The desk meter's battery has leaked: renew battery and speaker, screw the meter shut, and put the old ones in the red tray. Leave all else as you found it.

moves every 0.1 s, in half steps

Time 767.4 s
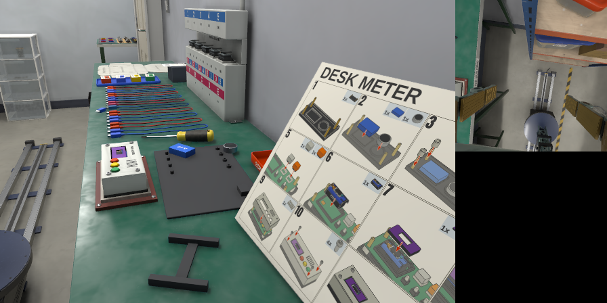C523 R366532345500600500405500467176e309374417

hold
B502500503
B507500512
B514500525
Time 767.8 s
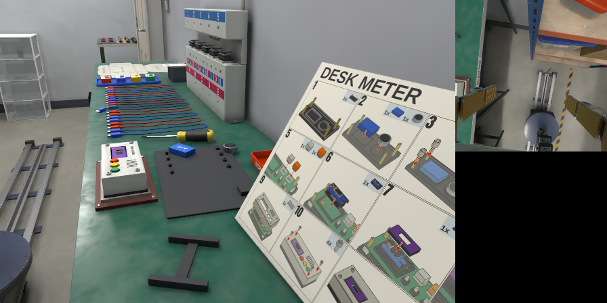C523 R370532346500600500406500465176e310374417

B521500538
B528499548
B533497557
B538496565
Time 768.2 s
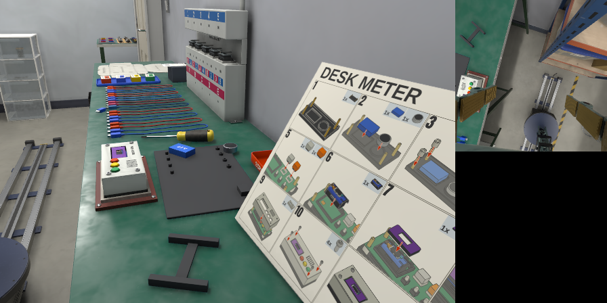C523 R396532355500600500413500451176e325374416

B541494571
B543491575
B544488576
B543486575
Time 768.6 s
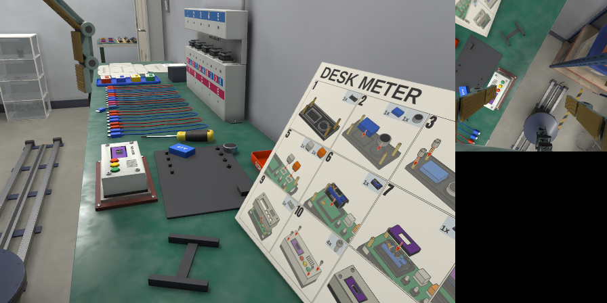C523 R429532373499600499426499433176e346374417

B540485572
B535483568
B530483561
B526485552
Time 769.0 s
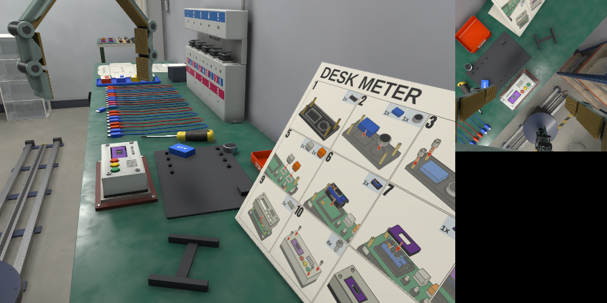C523 R450532393499600499441499419176e361374420

B520487542
B514490531
B508494519
hold
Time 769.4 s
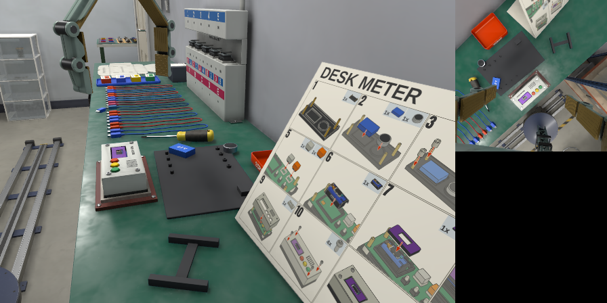C523 R456533402499600499448499415176e366374422

hold
hold
hold
hold
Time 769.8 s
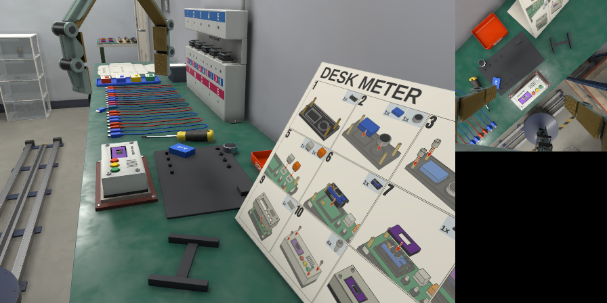C523 R456532402500600500448500415176e366374422

R500502500500502500460
R502512496500510500460
R504524493500518500460
R506544485500526500460
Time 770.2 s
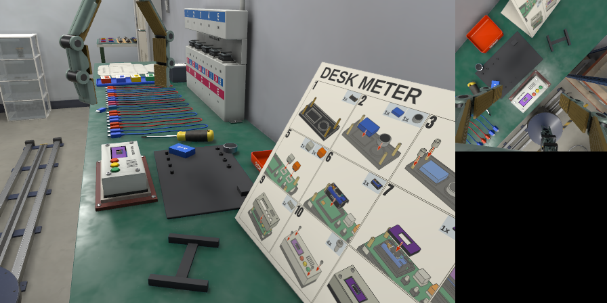C523 R457536401500600500440500420146e368375421

R506560480500530500460
R508576475500532500460
R509582473501532498460
R509578478499532497460
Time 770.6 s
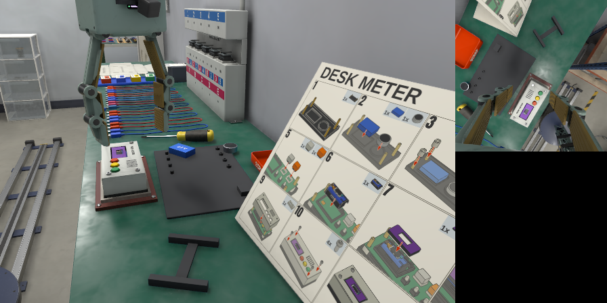C523 R458553395499600501422500438097e377383416

R505566482498532499460
R503546490498528499460
R504532493499522497460
R501516498499512497460
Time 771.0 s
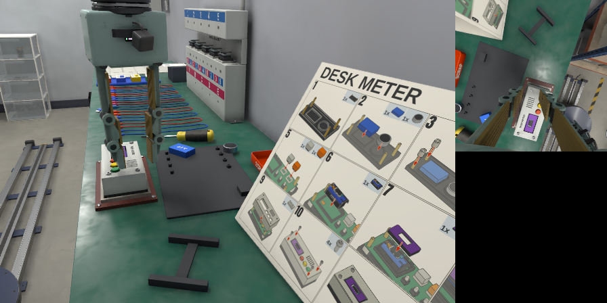C523 R459562393499600501411500454039e383390413

R498504499498504499471
hold
hold
R502510501
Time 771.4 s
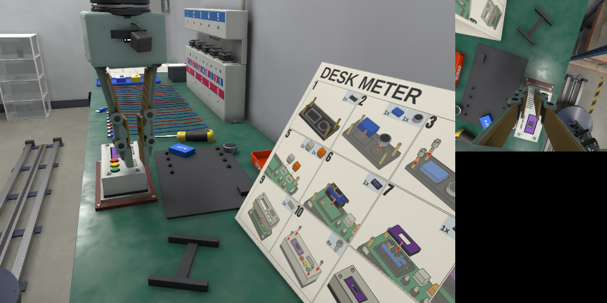C523 R459563393500600500411500455018e383390413

R502516501
R501518498
R498514499
R500510500
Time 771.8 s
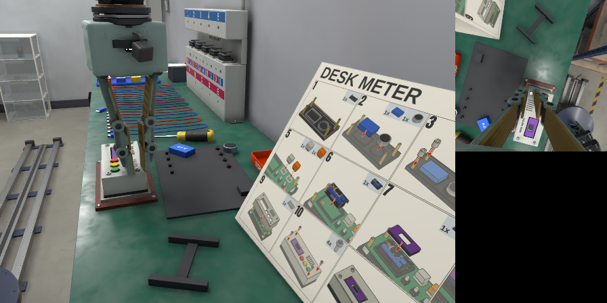C523 R459566393500600500411500455018e385392413

R500508500
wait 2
R500504500500500500491
R500504500500500500491
R500504500500500500491
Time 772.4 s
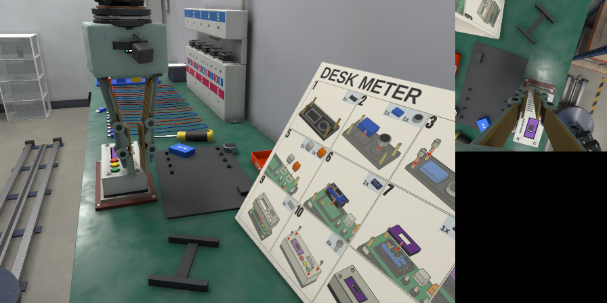C523 R459566393500600500411500455011e385392413

R500502500500500500488
R500502500
hold
hold
hold
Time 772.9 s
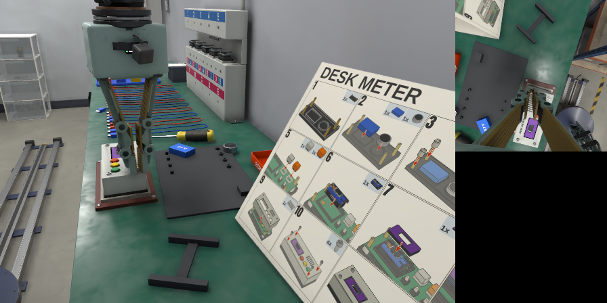C523 R459567393500600500411500455007e385392413

R500502500500464500500
R500502500500430500500
R500502500500420500500
R500502500500418500500
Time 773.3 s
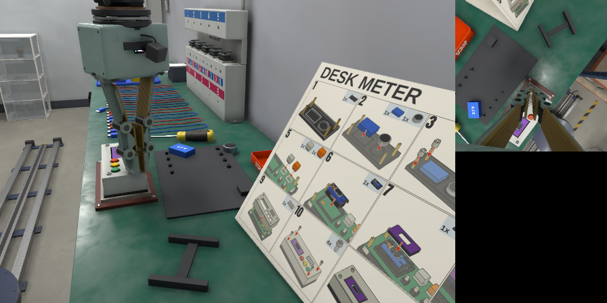C523 R459567393500600500437500423007e385392413

R500502500500418500500
R500502500500420500500
R500502500500420500500
R500502500500418500500
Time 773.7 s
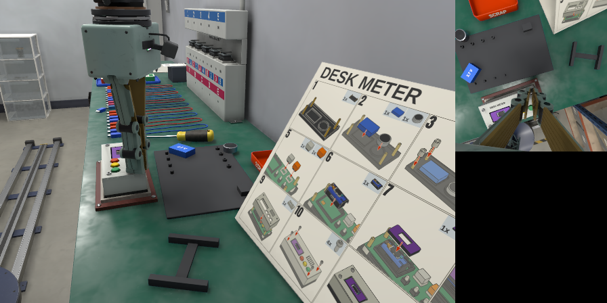C523 R459567393500600500493500400007e385392413

R500502500500418500500
R500502500500420500500
R500502500500420500500
R500502500500418500500
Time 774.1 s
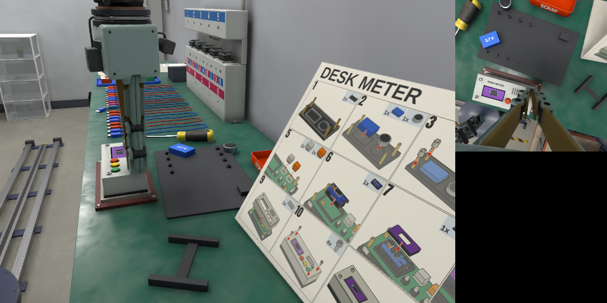C523 R459567393500600500553500415007e385392413

R500502500500418500500
R500502500500418500500
R500502500500420500500
R500502500500420500500
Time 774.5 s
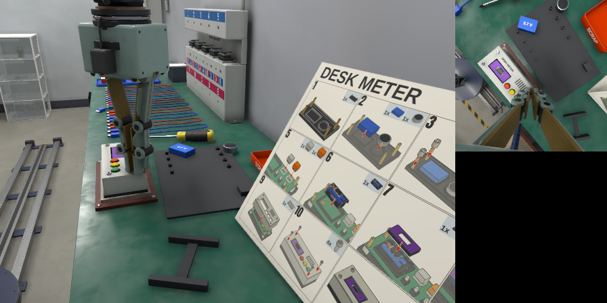C523 R459567393500600500592500462007e385392413

R500502500500420500500
R500502500500420500500
R500502500500420500500
R500502500500420500500
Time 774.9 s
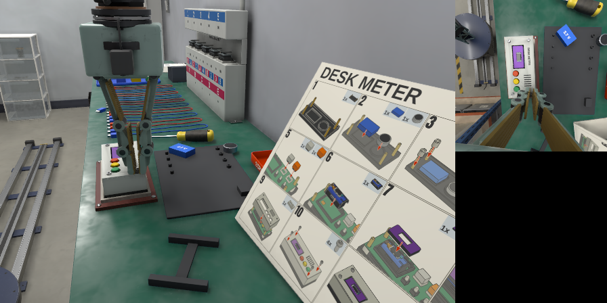C523 R459567393500600500597500523007e385392413

R500502500500420500500
R500502500500418500500
R500502500500420500500
R500502500500422500500
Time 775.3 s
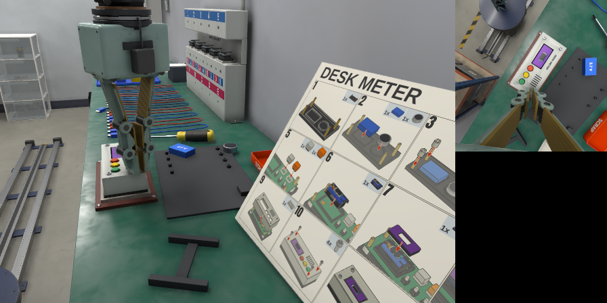C523 R459567393500600500566500575007e385392413

R500502500500444500500
R500502500500476500500
hold
hold
